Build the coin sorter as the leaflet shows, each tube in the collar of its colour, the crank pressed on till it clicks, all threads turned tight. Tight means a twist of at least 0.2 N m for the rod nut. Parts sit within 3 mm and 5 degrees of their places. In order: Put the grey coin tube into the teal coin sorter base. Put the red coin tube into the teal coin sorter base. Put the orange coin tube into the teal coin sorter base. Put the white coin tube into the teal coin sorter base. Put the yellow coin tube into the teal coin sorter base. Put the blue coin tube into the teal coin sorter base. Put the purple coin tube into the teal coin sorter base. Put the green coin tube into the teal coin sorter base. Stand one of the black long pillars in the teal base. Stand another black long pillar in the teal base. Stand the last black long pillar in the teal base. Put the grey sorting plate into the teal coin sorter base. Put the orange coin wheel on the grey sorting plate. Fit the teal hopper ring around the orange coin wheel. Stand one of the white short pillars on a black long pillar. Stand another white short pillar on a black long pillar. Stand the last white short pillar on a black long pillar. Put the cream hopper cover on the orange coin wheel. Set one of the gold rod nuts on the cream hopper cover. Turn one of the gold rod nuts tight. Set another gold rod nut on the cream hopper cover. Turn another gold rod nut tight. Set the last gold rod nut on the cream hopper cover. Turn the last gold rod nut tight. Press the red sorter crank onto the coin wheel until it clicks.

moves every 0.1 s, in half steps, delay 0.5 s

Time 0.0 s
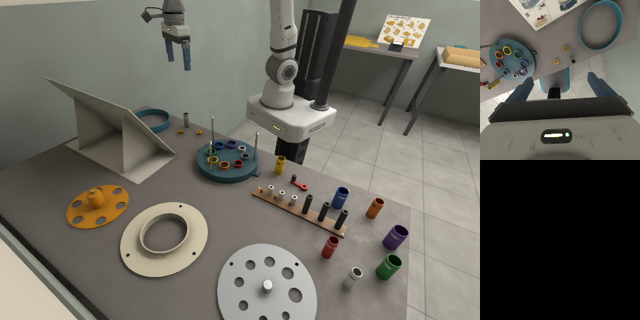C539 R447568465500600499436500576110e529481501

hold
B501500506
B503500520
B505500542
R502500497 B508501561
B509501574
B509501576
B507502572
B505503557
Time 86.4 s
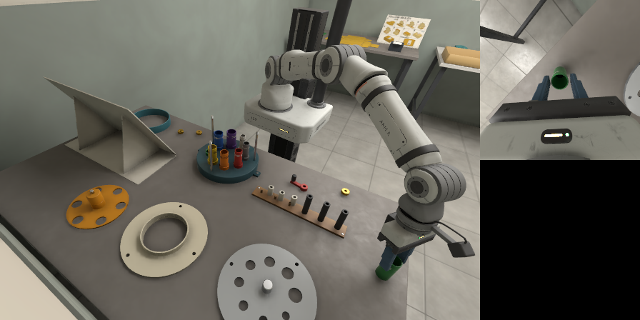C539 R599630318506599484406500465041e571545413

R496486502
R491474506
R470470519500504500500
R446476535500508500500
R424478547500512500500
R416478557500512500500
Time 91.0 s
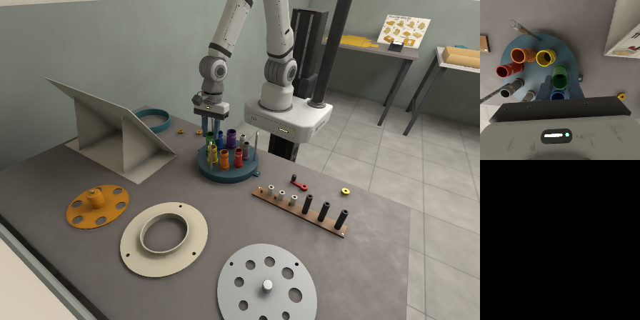C539 R478617424494599484406500535032e521486477

R500514500498500499500
R501512498
R502510501
R502510501
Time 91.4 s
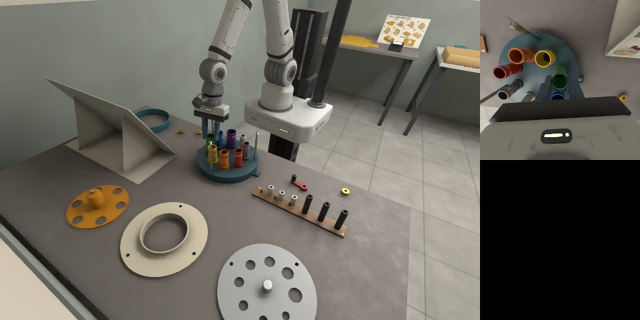C539 R478619424494599484406500535032e520487475

hold
hold
R500502500500500500510
R501502498500500500506
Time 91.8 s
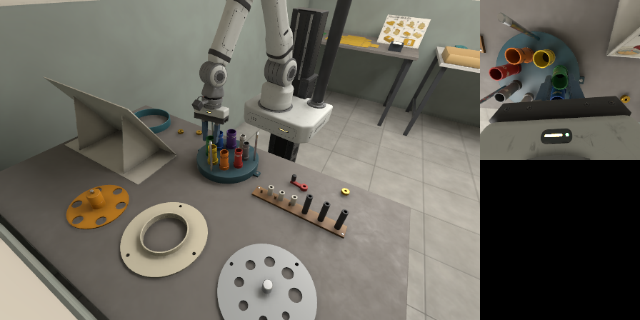C539 R478621424494598483406500535032e519488474

hold
hold
R499496502
R499484502
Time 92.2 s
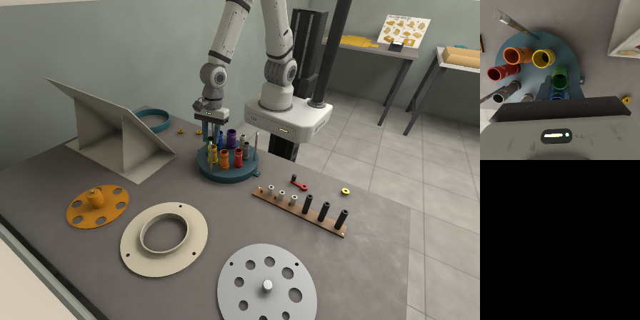C539 R478622424494598483406500535032e518488474

R503468499
R512448491500498500500
R523434481500494500497
R545434464502488501500
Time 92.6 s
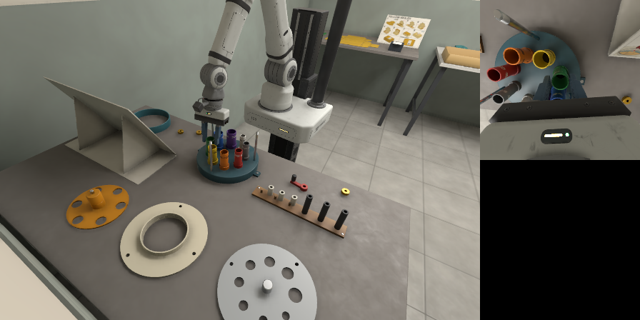C539 R479623424494598483406500535038e518488473

R565446448503484499500
R581468437504480498500
R586488433504478498500
R588504432507478497500
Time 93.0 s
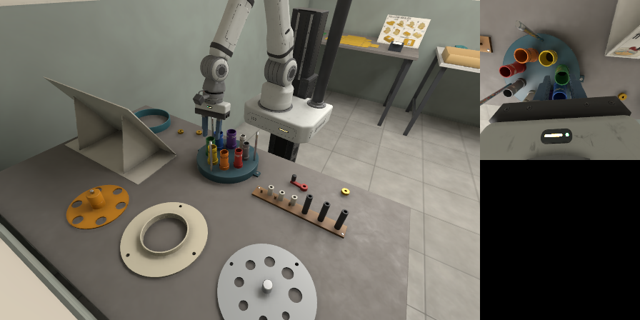C539 R480615423494598483406500534038e522486477

R587514431508478498500
R587520431511478497500
R588522432510476499500
R588522432508478498500
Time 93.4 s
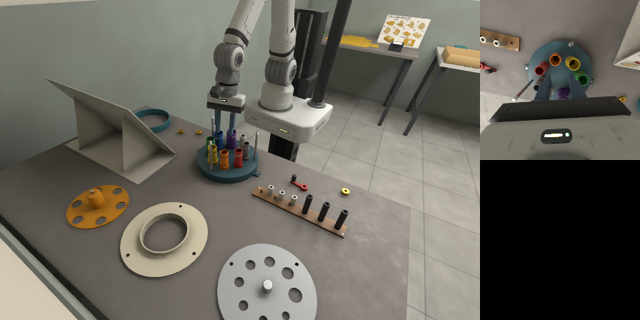C539 R494605412496599484403499522035e531483480

R587522434508478498500
R586522433508478498500
R586522433507478500500
R587520431505478499500
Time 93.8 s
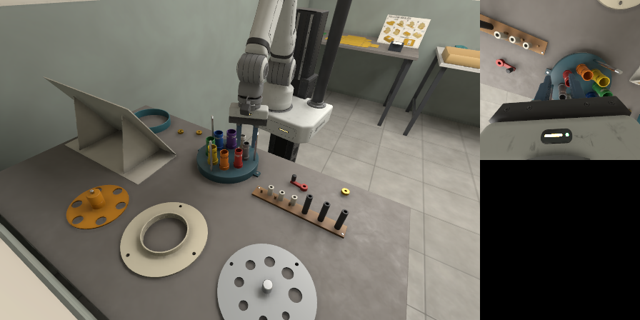C539 R513608397499600491400499507035e534486470

R584518432503478499500
R580518434502478501500
R577516439500480500500
R565512448498484499500
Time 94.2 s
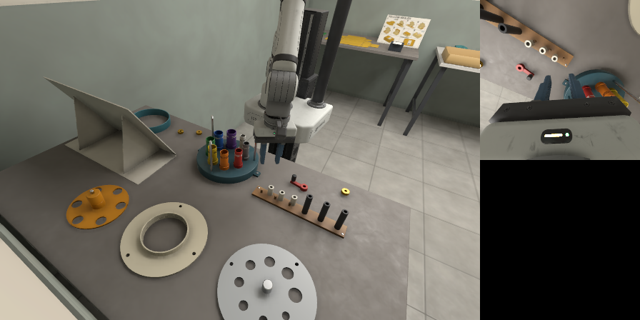C539 R531612384500600497400500490035e539491457

R550510460498488499500
R529514476498492499500
R513516489
R501512498
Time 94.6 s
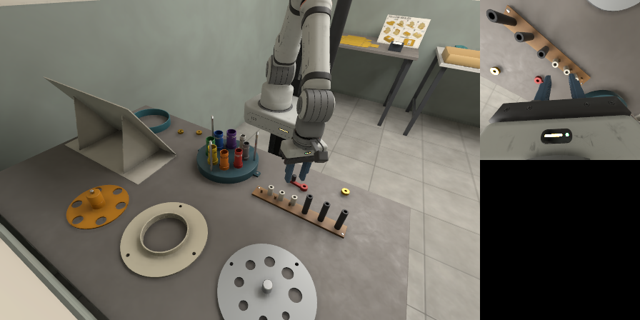C539 R549616370499600500403499475035e547499445

hold
hold
hold
hold
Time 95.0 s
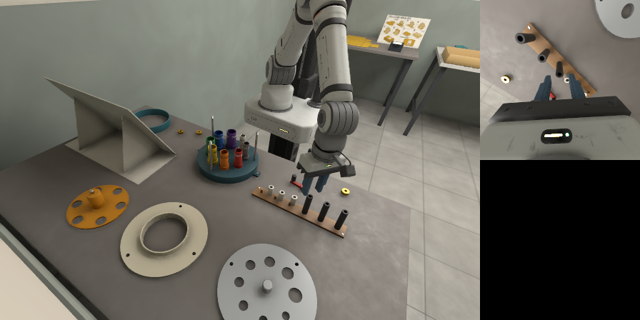C539 R558619362500600500406499467035e552504438

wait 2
R500502500
R500506500503500499500
R500510500
R500512500
R500510500500498500500
R500510500
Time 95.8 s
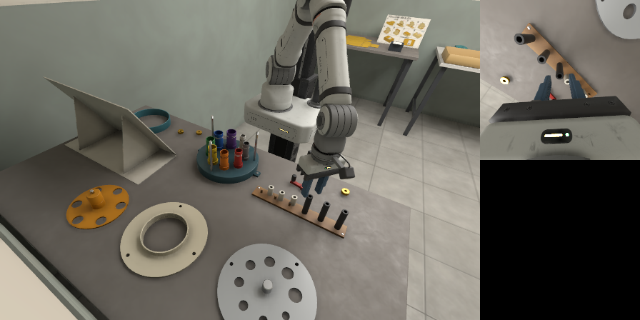C539 R558620362500600499406500467035e552505437

R500510500
R500512500
R500512500
R500512500
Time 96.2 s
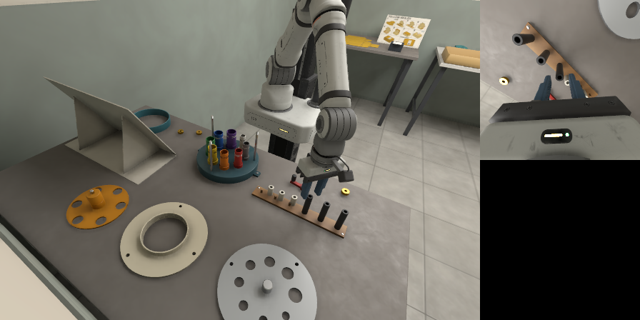C539 R558622362500600500406500467035e552506436

R500510500
R500510500
R500510500500500500491
R500512500
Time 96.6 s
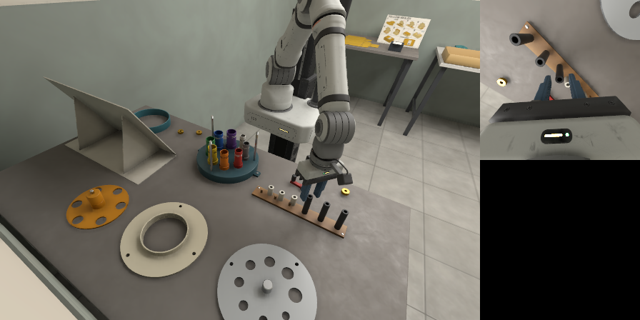C539 R558624362500600500406500466035e552507435

R500508500
hold
R501500503
R501500503500500500474
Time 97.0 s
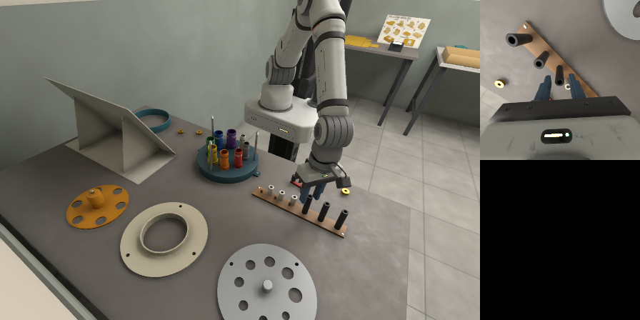C539 R558627362500600500406500466035e552508434

R500500500
hold
hold
hold
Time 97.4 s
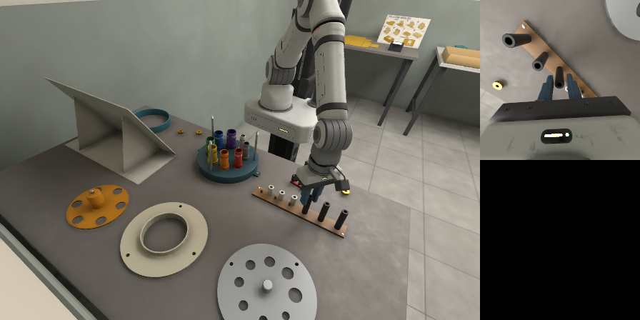C539 R558629362500600501406500466026e552509433

hold
R500484500
R497466501
R486448508500498500500
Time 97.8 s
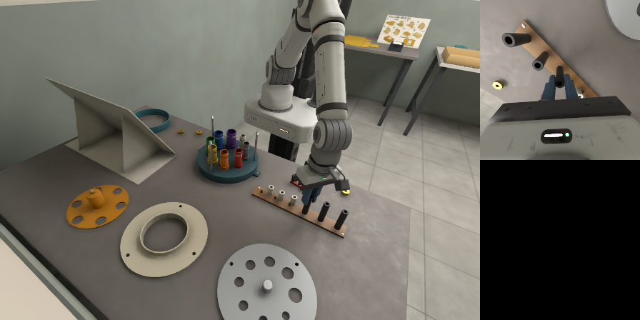C539 R558629362500600501406500466017e552509433

R469440516500494500500
R443440528500490500500
R422446539500486500500
R411450546500484500500
R408452547502482501500
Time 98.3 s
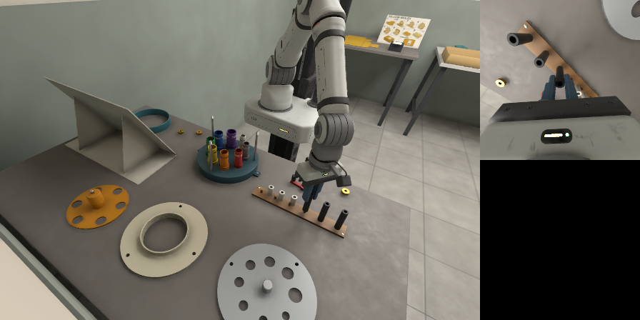C539 R557624362500600500406500466017e552508434

R408454547502482501500
R409454545500482500500
R409452545500484500500
R408452547502484501500
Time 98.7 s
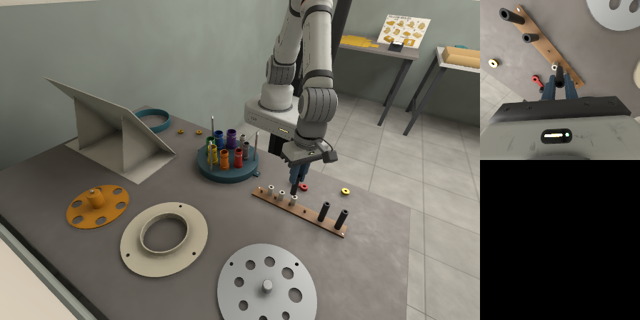C539 R544612369500600500409500459017e546500443

R408454547501482503500
R407454544499482502500
R406454546500482500500
R406458546502482501500
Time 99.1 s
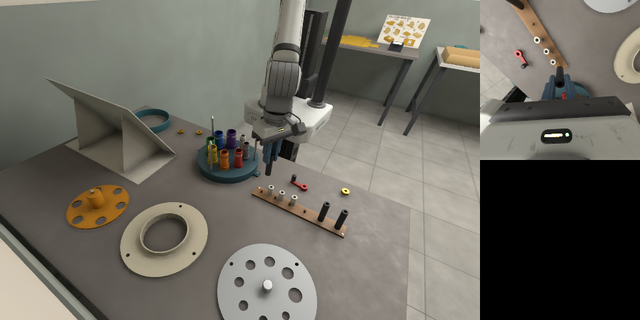C539 R525602378501600500415500447017e539493454

R410466544502484501500
R417474541500486500500
R431488535500488500500
R448500527502490501500
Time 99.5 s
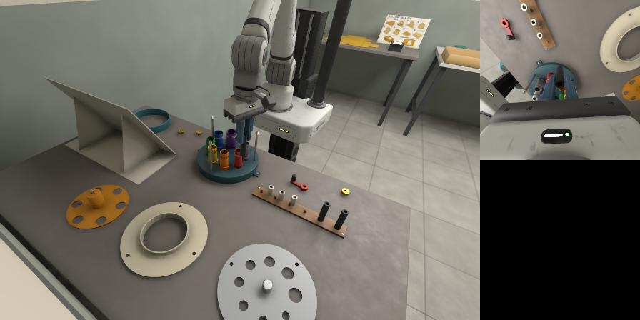C539 R505592388500600499423500437017e533489464

R473512514502494501500
R491518504
R498514499
R500506500499500502500
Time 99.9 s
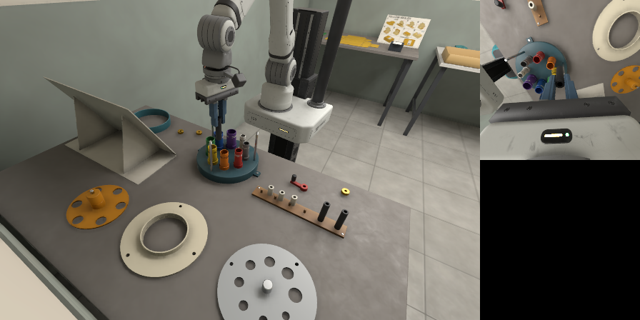C539 R487586397501600499430500428017e528487470

hold
hold
hold
hold
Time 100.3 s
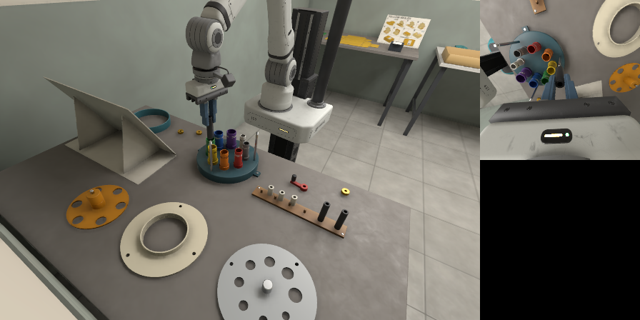C539 R482588399500600500433500426017e526487470

hold
R500500500
R500504500
R502508501
R501510503
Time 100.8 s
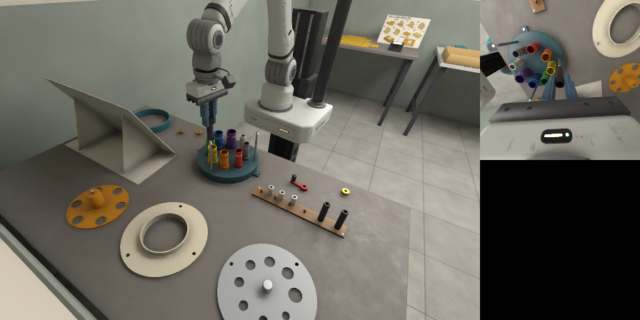C539 R482589399500600500433500426017e526487470

R500508500
R498508499
R500508500
R502510501
R500510500
R500510500
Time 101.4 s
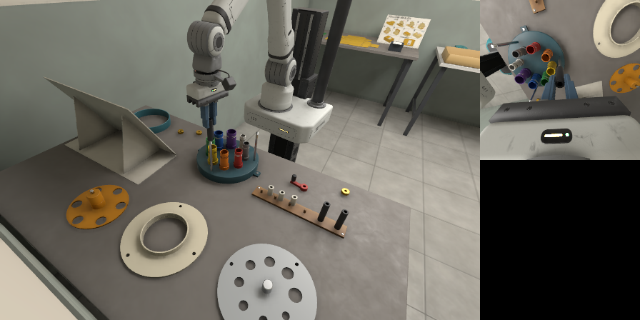C539 R482590400500600500433500426017e525488470

R499510502
R499510502
R500506500
hold
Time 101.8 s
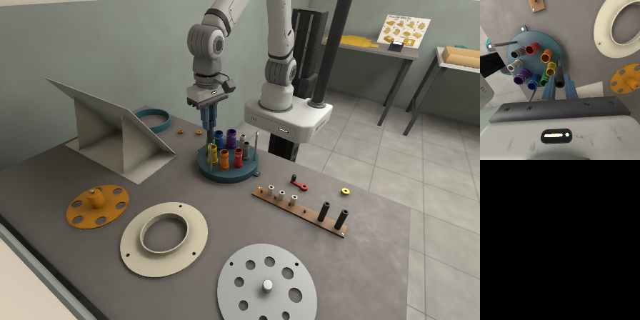C539 R482592400500600500433500426017e525488469

hold
R500518500
R500534500
R500560500
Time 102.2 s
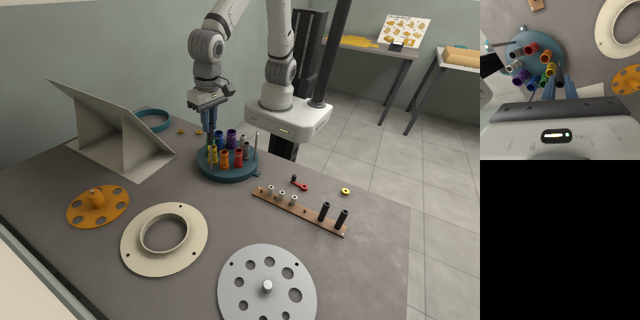C539 R482594400500600500433500426017e524488468

R499570497
R500564500
R500564500
R500560500
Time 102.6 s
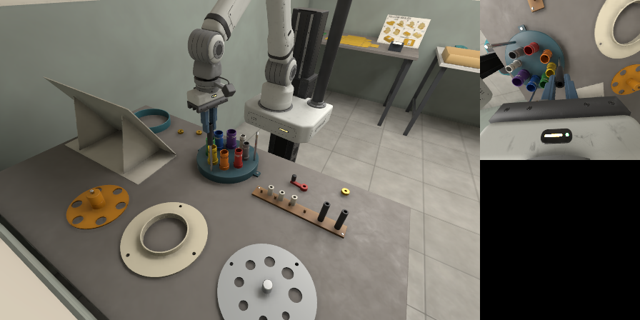C539 R482595400499600500433499426017e524489468

R500554500
R500542500
R500534500
R499524502
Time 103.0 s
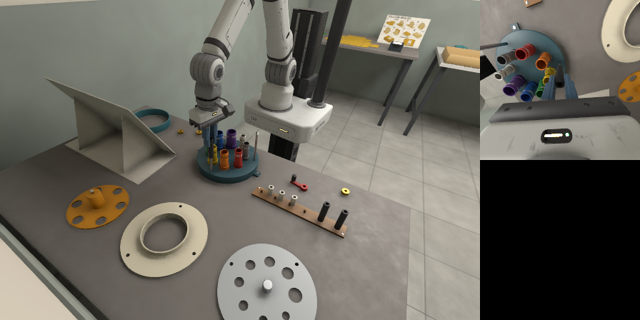C539 R482609400500600500433500426017e521492463

R500516500
R500506500
hold
hold
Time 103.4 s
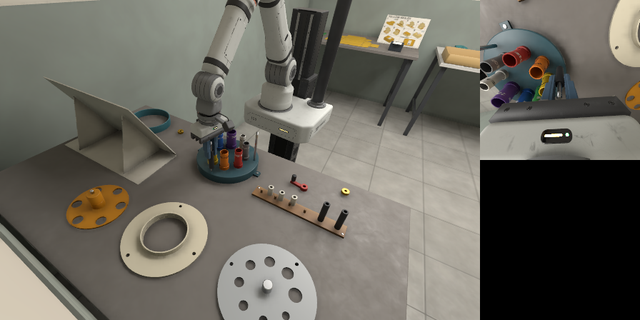C539 R482620400499600500433500426017e518496457

R500500500500500500510
R500500500500500500506
hold
hold
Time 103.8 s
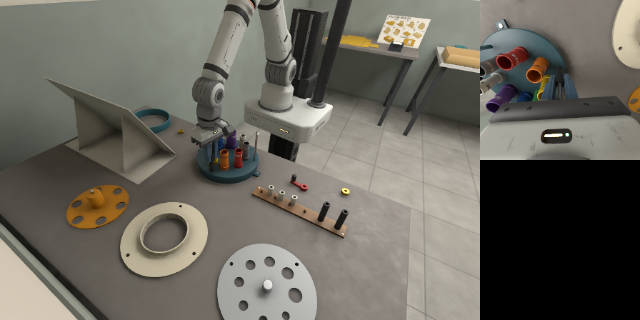C539 R482623400499600500433500426017e516497455

R500498500
R500486500
R500468500
R508446495
R517430484500502500512
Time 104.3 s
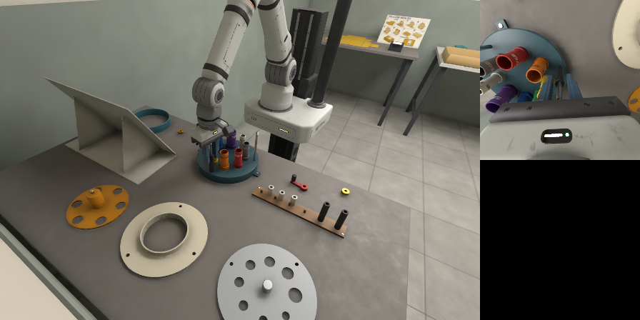C539 R482623400499600500433500426023e516497455

R538430465502506501500
R560442448502510501500
R577462435500512500500
R584482432500514500500
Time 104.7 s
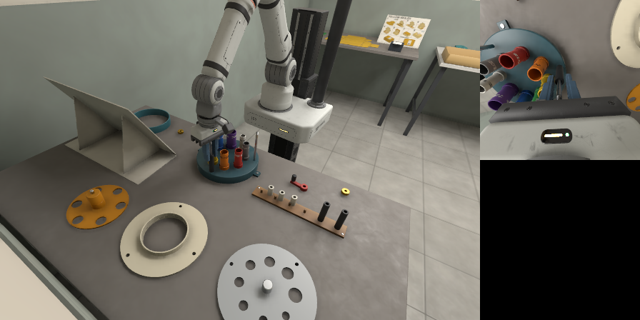C539 R482620400500600500433500426023e517496457

R587502434500514500500
R590516438499514497500
R594522442499514497500
R594522445498514499500
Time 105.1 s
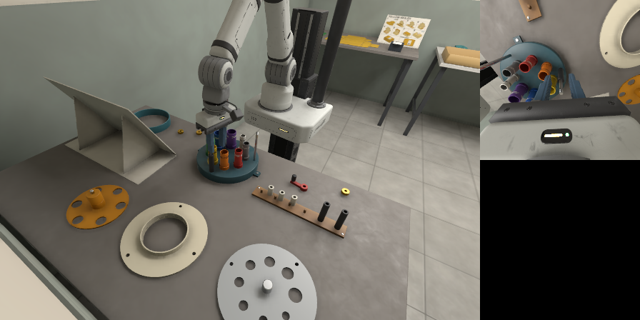C539 R487608395499600500431500428035e524492460

R595522448498514499500
R597524452498514499500
R600524455500514500500
R602522459500514500500
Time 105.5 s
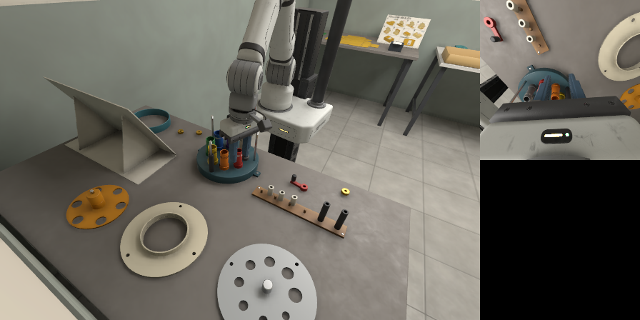C539 R505605381499600501424500435035e531495453

R603520462498514499500
R602520466498514499500
R599518472498512499500
R595516476498512499500
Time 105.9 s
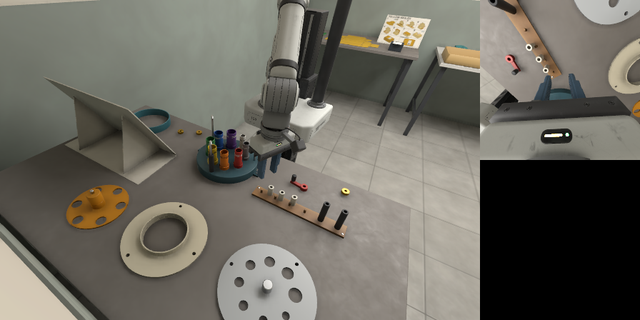C539 R525610370500600500418500443035e538499445

R579512482498510499500
R562510486501508498500
R535514493
R515518498
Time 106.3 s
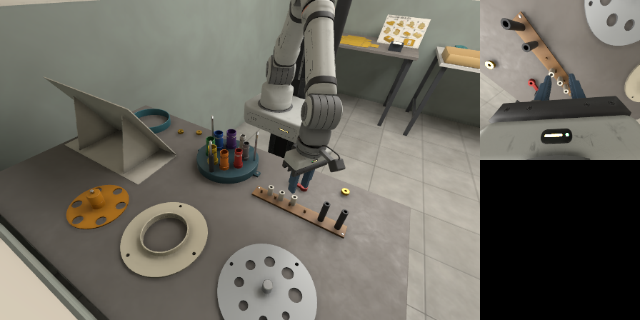C539 R550615360500600500412500453035e548504438

hold
R500504500
hold
hold
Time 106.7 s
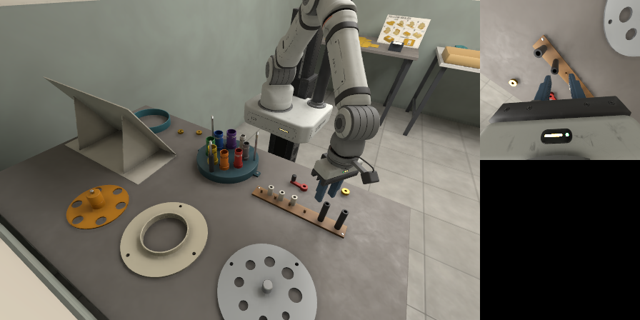C539 R567618356500600500408500460035e556508434

hold
hold
hold
R500502500
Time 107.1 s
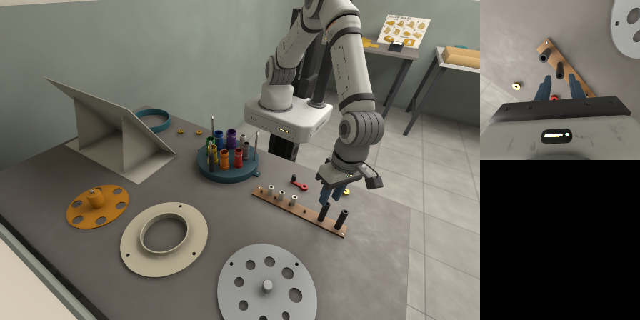C539 R569620356500600501408501460035e557510433

R500506500
R500510500499500502500
R500512500
R502510501
R500510500
R500510500
R500512500
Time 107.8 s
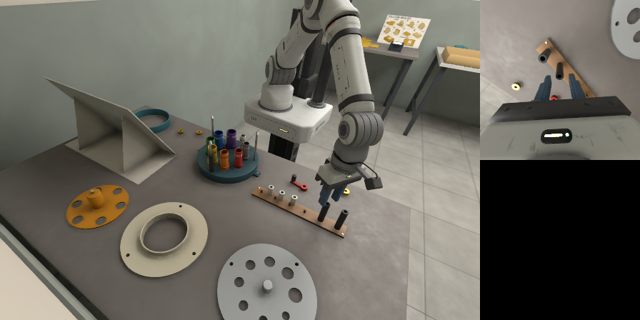C539 R568621356500600501408501460035e557510432

R500510500
R500510500
R500510500
R500512500
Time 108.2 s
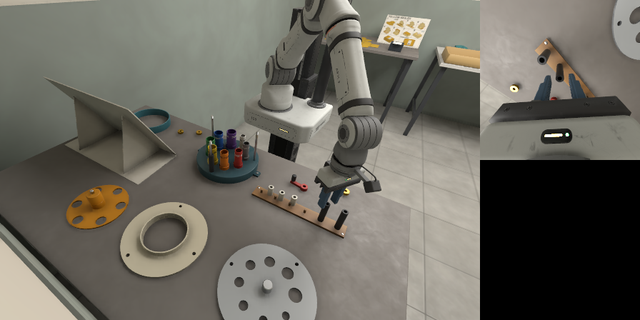C539 R569623356500600500408500460035e557511432

R500512500500500500491
R500512500
R500508500
hold
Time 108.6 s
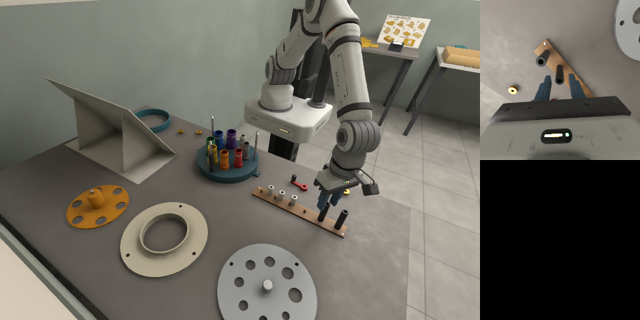C539 R569626356500600500408500460035e557512431

hold
R500498500500500500474
hold
R500500500
